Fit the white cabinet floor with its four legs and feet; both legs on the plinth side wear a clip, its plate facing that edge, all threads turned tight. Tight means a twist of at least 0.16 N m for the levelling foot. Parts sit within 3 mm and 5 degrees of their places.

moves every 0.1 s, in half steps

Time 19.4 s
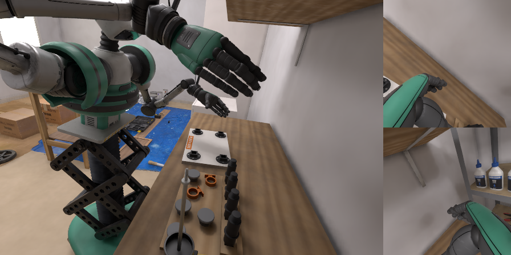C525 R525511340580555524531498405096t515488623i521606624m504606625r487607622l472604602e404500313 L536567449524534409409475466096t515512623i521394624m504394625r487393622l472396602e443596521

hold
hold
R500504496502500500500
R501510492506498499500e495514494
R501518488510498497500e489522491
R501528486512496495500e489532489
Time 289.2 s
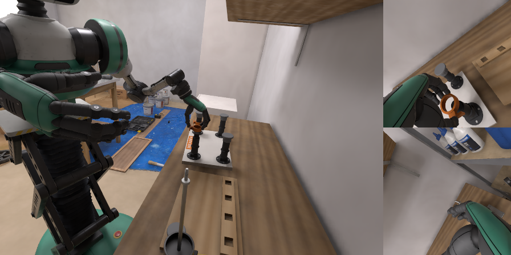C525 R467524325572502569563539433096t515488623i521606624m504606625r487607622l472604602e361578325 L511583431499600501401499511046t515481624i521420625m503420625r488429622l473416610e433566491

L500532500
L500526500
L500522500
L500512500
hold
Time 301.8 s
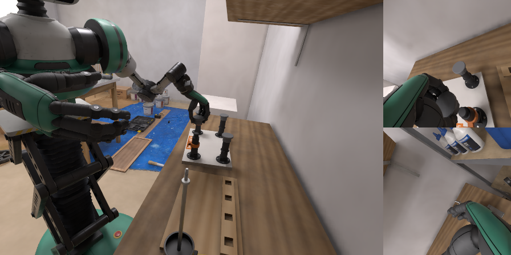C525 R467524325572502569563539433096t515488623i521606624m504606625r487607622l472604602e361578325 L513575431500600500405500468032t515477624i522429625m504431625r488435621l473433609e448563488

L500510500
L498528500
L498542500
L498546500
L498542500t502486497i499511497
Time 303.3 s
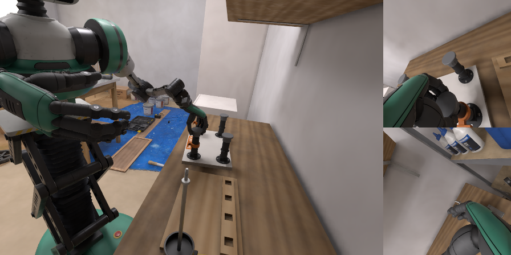C525 R466524325572502569563539433096t515488623i521606624m504606625r487607622l472604602e361578325 L513590431500600501404501474032t516477624i521430625m504431625r488435621l473433609e440563492

L500504500498550502500
L498504500500570502500
L498506498500586502500
L500506498500592502500
L500506500500594500500
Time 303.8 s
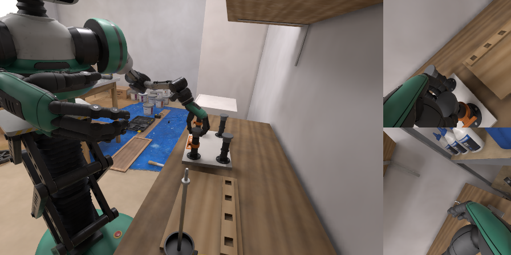C525 R466524325572502569563539433096t515488623i521606624m504606625r487607622l472604602e361578325 L513590431500600501407500537032t516477624i521430625m504431625r488435621l473433609e434554502

L500506500500592500500
L500506500500590502500t499486497m501504499
L500506500500588502500
L500506500500588502500
L500504502500578502500
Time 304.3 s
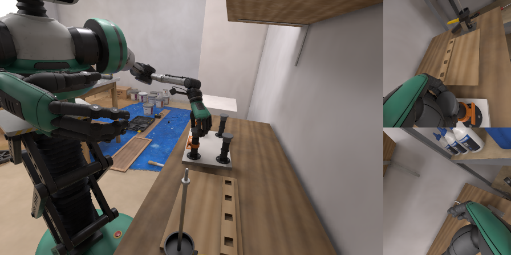C525 R466524325572502569563539433096t515488623i521606624m504606625r487607622l472604602e361578325 L512591431500600500463500593032t515477624i521430625m504431625r488435621l473433609e442543506

L502504502500562502500
L500504500500536500500
L500504500
hold
L500504502500500502500
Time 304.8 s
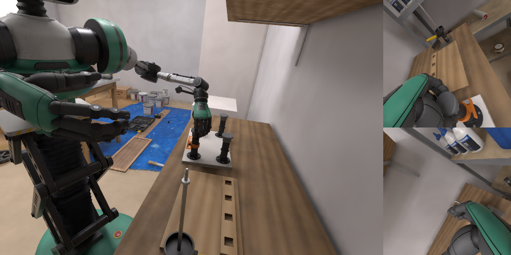C525 R466524325572502569563539433096t515488623i521606624m504606625r487607622l472604602e361578325 L513591431501600500491500600032t515477624i521430625m504431625r488435621l473433609e447541505

hold
hold
L500500500500500500500
hold
hold
hold
L500500500
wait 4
L500502500500498500500t500494499i500505499m500502500
L500504500502496500500t500501500i500500501m500499500
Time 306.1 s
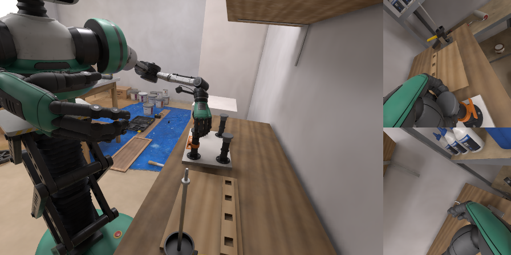C525 R466524325572502569563539433096t515488623i521606624m504606625r487607622l472604602e361578325 L513591431500600499491501600032t515477624i521430625m504431625r488435621l473433609e447541505

L500504500502494500500i500499500r500499500l500499500
L500504502500490500500t500501500i500498500m500498500r500498500l500498500
L500502502500480500500t500502500i500498500m500498500r500497500l500497500
L500500500500464500500t500503500i500497500m500497500r500496500l500496500
L498498498500436500500t500505500i500496500m500494500r500490500l500490500
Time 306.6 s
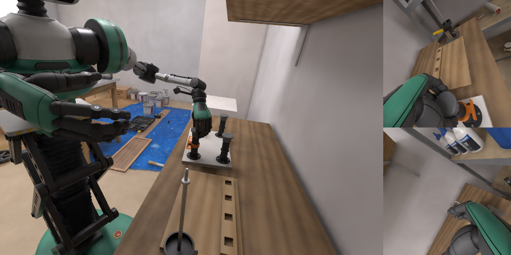C525 R467524325572503569563539433096t515488623i521606624m504606625r487607622l472604602e361578325 L513591431500600500475500597038t515480624i521427625m504428625r488432621l473430609e444543506

L498496500500412500500i500496500m500494500r500489500l500489500
L498496500500402500500
L500494500500400500500i500498500
L502494498500396500500
L502494498500392498500
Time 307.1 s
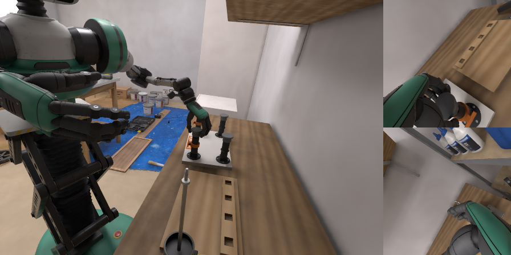C525 R466524325572502569563539433096t515488623i521606624m504606625r487607622l472604602e361578325 L512590431499600500410499543047t515484624i521422625m504422625r488421621l473419609e435550504

L502494500500390498500
L500494500500392500500
L500494500502410500500
L500494500502434500500
L500498500502464500500
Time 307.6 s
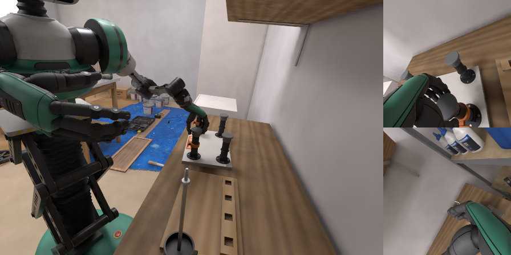C525 R467524325572503569563539433096t515488623i521606624m504606625r487607622l472604602e361578325 L513589431500600499408500461048t515484624i521422625m504422625r488421621l473419609e445561492

hold
hold
hold
Le496506496
Le484526479
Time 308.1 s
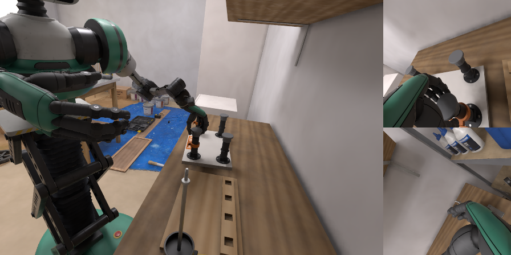C525 R467524325572502569563539433096t515488623i521606624m504606625r487607622l472604602e361578325 L513589431500600500410500456048t515484624i521422625m504422625r488421621l473419609e446562490

Le471544461
Le464550451
Le462548447
Le463546443
Le465542439
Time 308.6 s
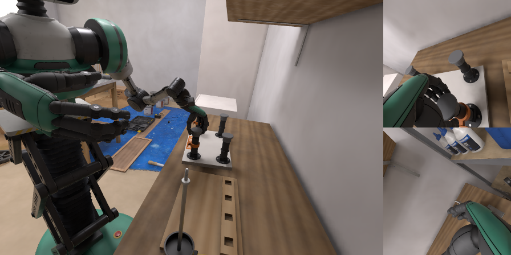C525 R466524325572502569563539433096t515488623i521606624m504606625r487607622l472604602e361578325 L513589431500600500410500456048t515484624i521422625m504422625r488421621l473419609e437574477

Le465536437
L500500500e474524452
hold
hold
hold
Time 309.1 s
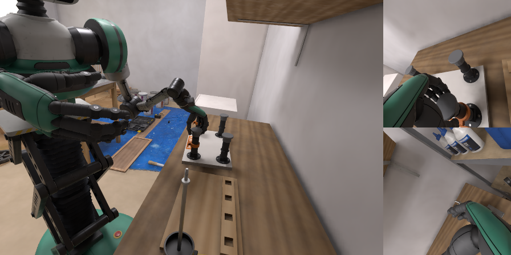C525 R466524325572502569563539433096t515488623i521606624m504606625r487607622l472604602e361578325 L513589431500600500410500456048t515484624i521422625m504422625r488421621l473419609e432580468

Lt500496500i500504500m500504500r500504500l500504500
L498500500500502502500t500495500i500505500m500505500r500505500l500505500
Lr500505500l500505500
L500500500500502500500t500501500i500501500m500504500r500505500l500505500
L500498500500504500500i500499500m500504500r500505500l500505500
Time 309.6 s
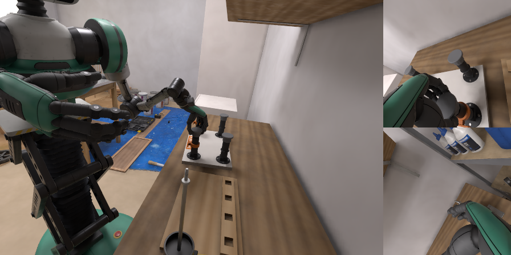C525 R467524325572502569563539433096t515488623i521606624m504606625r487607622l472604602e361578325 L513589431500600500410500457040t515481624i521425625m504427625r488427621l473425609e432580468

Lm500504500r500505500l500505500
L500500502500502500500m500505500r500505500l500505500
L500502500500504500500t500495500i499502500m499500500r500501500l500501500
L500502500500506500500t501488499i499505500m500500499
L500502500500512500500t501482497i500508499m500502499
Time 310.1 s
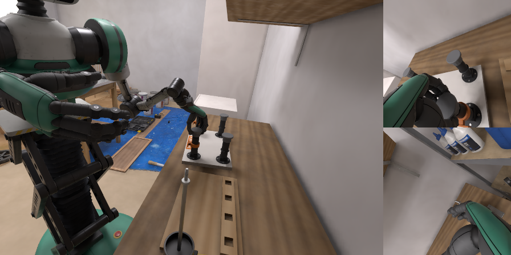C525 R466524325572502569563539433096t515488623i521606624m504606625r487607622l472604602e361578325 L513589431499600500408500460038t515480624i521426625m504429625r488432621l473430609e431579469

L500502500500528500500i500508498m500505498
L500502500498548500500t500491499i500508499m500506499r500502500l500502500
L500504502498574500500
L500504502500598500500t499491499m501506499l500501500
L500502502500610500500t500488498
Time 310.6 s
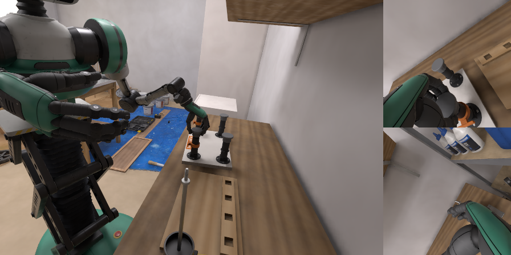C525 R466524325572502569563539433096t515488623i521606624m504606625r487607622l472604602e361578325 L513590431500600501401499513035t516479624i521428625m504430625r488433621l473432609e427574481

L500502502498612500500t500485497i500507499
L500504502498612500500t500484497
L500504502498610500500i499508499m500506499
L500502502500610502500t499486497e566458526
L500502502500612502500
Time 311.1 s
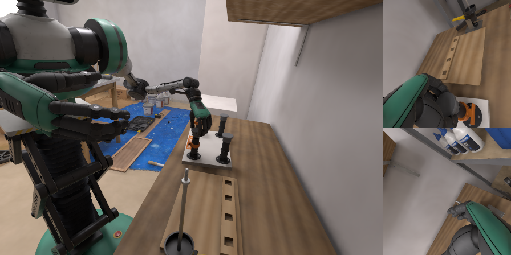C525 R466524325572502569563539433096t515488623i521606624m504606625r487607622l472604602e361578325 L512590431500600501459500591034t516478624i521427625m504430625r488434621l473431609e436562495

L502504500500612502500
L502504500500612502500
L500502502500612502500
L500502502500608500500
L500502502500590500500e570458474
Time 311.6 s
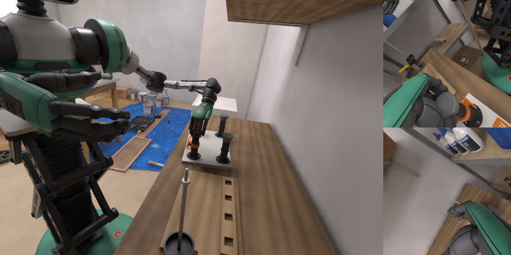C525 R466524325572503569563539433096t515488623i521606624m504606625r487607622l472604602e361578325 L512590431500600499556500583033t515477624i521427625m504430625r488434621l473431609e459550492

L500502502502566500500e554458482
L500502504502536500500
hold
hold
hold
